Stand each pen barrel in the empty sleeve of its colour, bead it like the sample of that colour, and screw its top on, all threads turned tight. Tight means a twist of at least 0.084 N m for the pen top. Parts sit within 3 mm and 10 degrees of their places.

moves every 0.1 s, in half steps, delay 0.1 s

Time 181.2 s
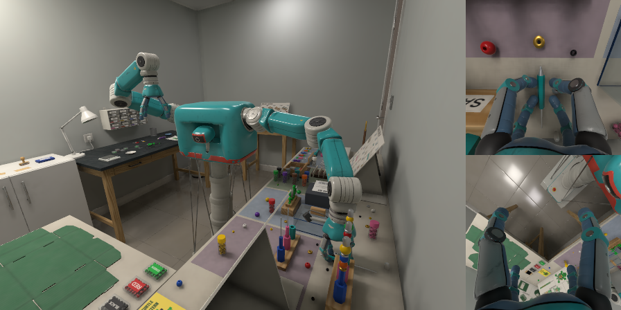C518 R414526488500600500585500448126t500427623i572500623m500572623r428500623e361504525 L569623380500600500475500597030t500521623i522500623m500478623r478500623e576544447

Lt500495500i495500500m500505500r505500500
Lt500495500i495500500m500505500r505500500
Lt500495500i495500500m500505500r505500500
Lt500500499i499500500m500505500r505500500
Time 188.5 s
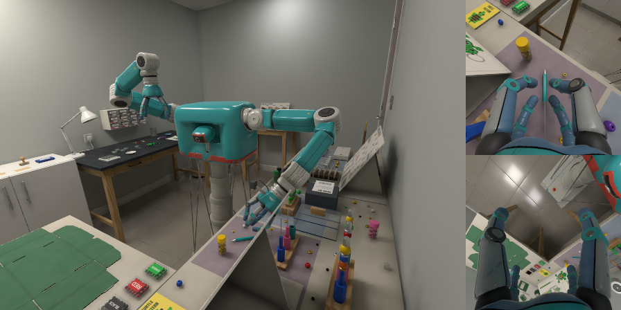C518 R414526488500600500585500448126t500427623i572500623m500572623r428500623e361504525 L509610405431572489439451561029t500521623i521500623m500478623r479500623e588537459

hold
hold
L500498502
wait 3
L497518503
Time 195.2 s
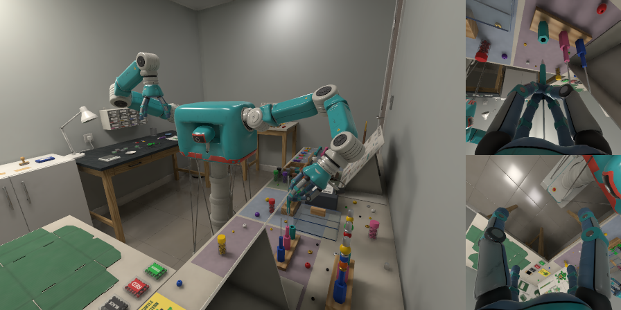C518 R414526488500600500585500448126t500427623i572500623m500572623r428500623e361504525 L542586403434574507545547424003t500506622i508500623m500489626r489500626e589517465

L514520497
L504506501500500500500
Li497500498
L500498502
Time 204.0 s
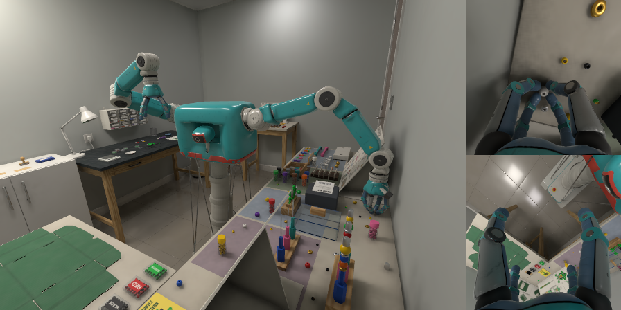C518 R414526488500600500585500448126t500427623i572500623m500572623r428500623e361504525 L632623440501600500418500443016t500515623i515500623m500485623r485500623e592517471

Lt500498499i496500498m500504498r504500498
Lt500495497i492500495m500509495r509500495
Lt500494496i490500494m500511494r510500494
Lm500509495
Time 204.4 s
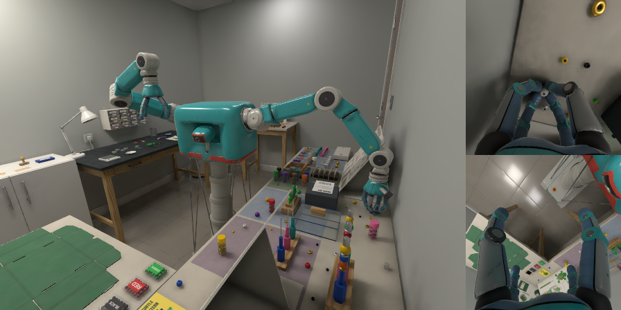C518 R414526488500600500585500448126t500427623i572500623m500572623r428500623e361504525 L632622440501600500418501443012t500513623i512500623m500488623r487500623e592517471

hold
hold
L498492500
L498480500
L500464500
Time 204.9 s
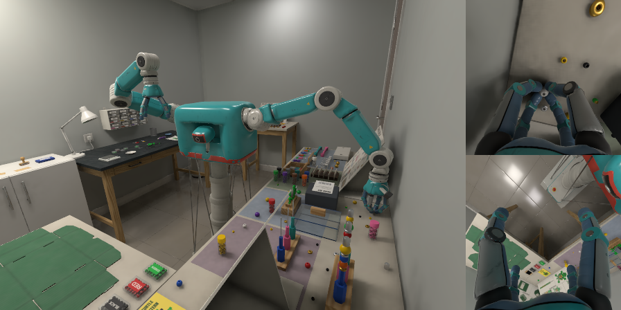C518 R414526488499600500585500448126t500427623i572500623m500572623r428500623e361504525 L631622440500600500418500443011t500513623i512500623m500488623r487500623e592516471

L496454499
L471448490500502500500
L444446477500506502500
L424448469500508502500
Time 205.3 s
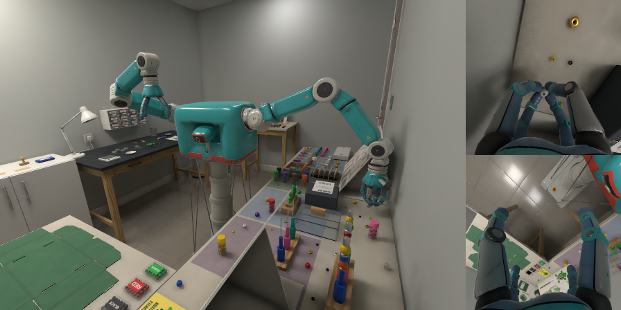C518 R414526488499600500585500448126t500427623i572500623m500572623r428500623e361504525 L627612438500600500417500444011t500513623i512500623m500488623r487500623e591509474

L413456467500510500500
L411460466500510500500
L411458464500510500500
L411458464500510500500
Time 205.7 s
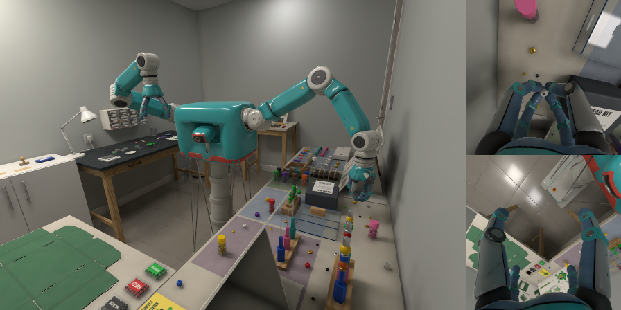C518 R414526488499600500585500448126t500427623i572500623m500572623r428500623e361504525 L608603430500600500413500451011t500513623i512500623m500488623r487500623e587499477

L409458466500512502500
L409460466500512502500
L411460464500510502500
L411458464500510502500
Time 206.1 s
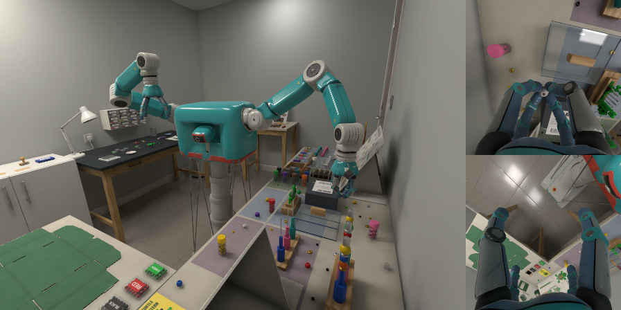C518 R414526488499600500585500448126t500427623i572500623m500572623r428500623e361504525 L588594422500600500409500459011t500513623i512500623m500488623r487500623e583494477

L409458466500510500500
L409460466500510500500
L411460466500510502500
L411458464500510502500
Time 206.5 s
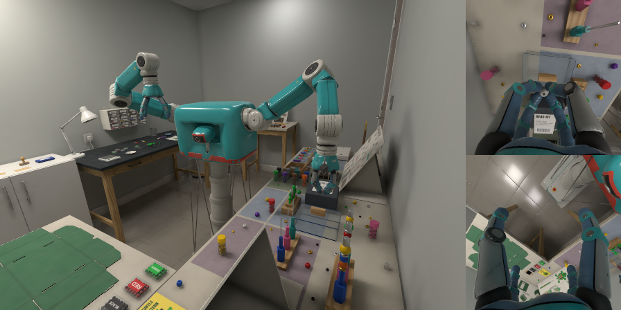C518 R414526488499600500585500448126t500427623i572500623m500572623r428500623e361504525 L567585413500600501406501466011t500513623i512500623m500488623r487500623e582495475

L411460466500512502500
L418468468500510500500
L429476472498508500500e532638448
L448492478e515624454
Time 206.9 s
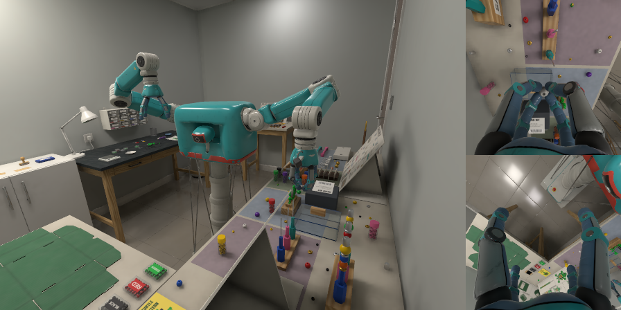C518 R414526488500600500585500448126t500427623i572500623m500572623r428500623e361504525 L550579407500600501404501473011t500513623i512500623m500488623r487500623e586508467

L462510486e494576464
L480514494
hold
hold
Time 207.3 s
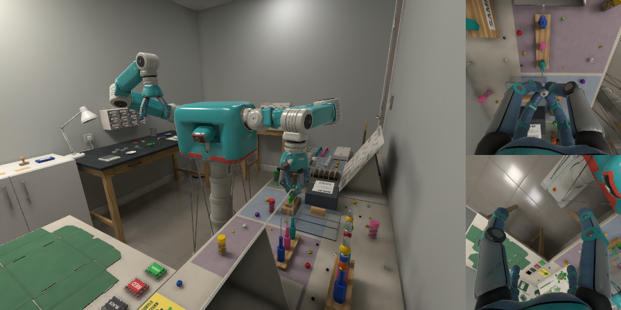C518 R414526488500600500585500448126t500427623i572500623m500572623r428500623e361504525 L542580403500600500403500474011t500513623i512500623m500488623r487500623e587527460

hold
hold
hold
hold
L502510500
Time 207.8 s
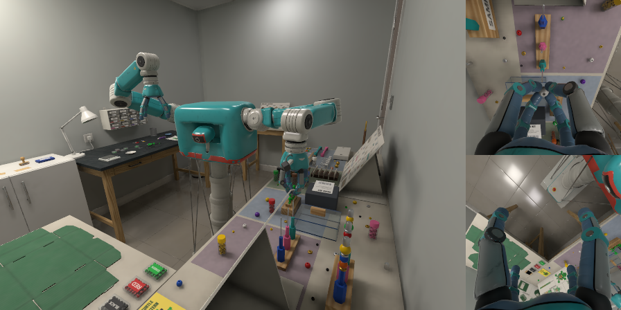C518 R414526488499600500585500448126t500427623i572500623m500572623r428500623e361504525 L542580403500600500403500474011t500513623i512500623m500488623r487500623e587527460

L502524498
L502524498
L502518498
L502520502
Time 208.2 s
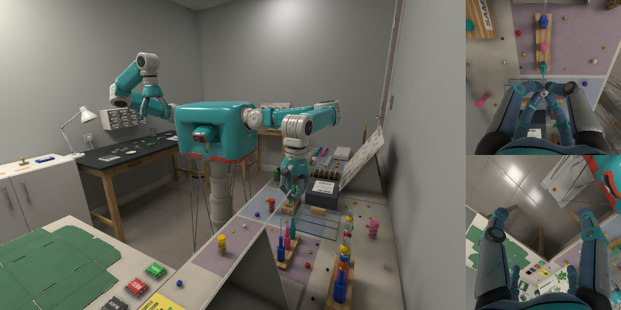C518 R414526488499600500585500448126t500427623i572500623m500572623r428500623e361504525 L542584402500600500403500474011t500513623i512500623m500488623r487500623e587529459

L500524502
L500530502
L500534502
L500536502r508501496
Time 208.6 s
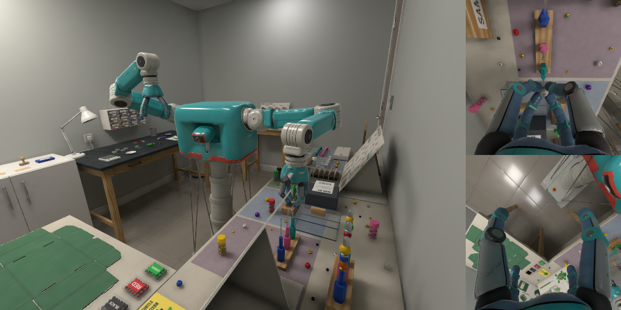C518 R414526488499600500585500448126t500427623i572500623m500572623r428500623e361504525 L543591402500600500403500474011t500513623i512500623m500488623r487500623e587532459

L500536500
L502532500
L502528502
L502516502
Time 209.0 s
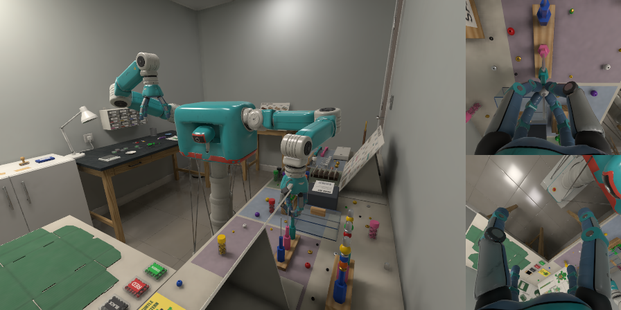C518 R414526488499600500585500448126t500427623i572500623m500572623r428500623e361504525 L543599402500600500403500475011t500513623i512500623m500488623r487500623e587536458

hold
hold
hold
Lt500497498i495500497m500504498r504500498
Lt500501500i499500500m500501500r501500500
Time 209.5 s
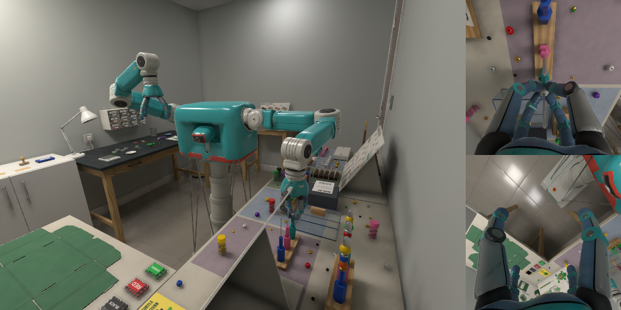C518 R414526488499600500585500448126t500427623i572500623m500572623r428500623e361504525 L543600402500600500403500475011t500513623i512500623m500488623r487500623e587537458

Lt500501500i502500500m500499500r499500500
Lt500503500i503500500m500497500r497500500
Lt500504500i504500500m500496500r496500500
Lt500506500i506500500m500494500r494500500
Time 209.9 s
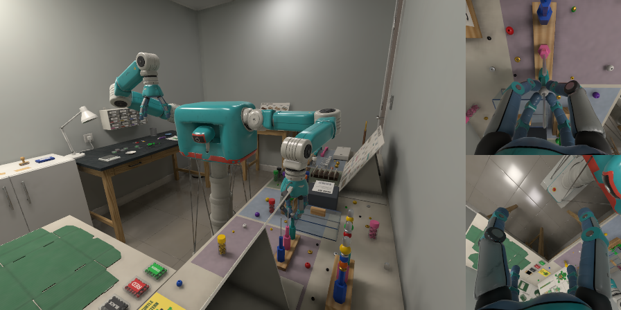C518 R414526488499600500585500448126t500427623i572500623m500572623r428500623e361504525 L543600402500600500403500475015t500515623i514500623m500486623r486500623e587537458

Lt500504500m500494500
Li504500500
Lt500501500
hold
hold
